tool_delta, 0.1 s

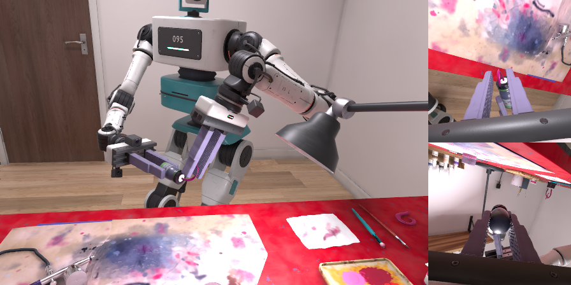R -98 339 634, 76 2 -65, 64 10 76, 32. L -32 316 594, -41 90 -13, -69 -40 -61, 24. Camera 454, 2 38 93, 100 -5 0

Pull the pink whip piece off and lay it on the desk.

R500500500500500500491 L500500500500500500476
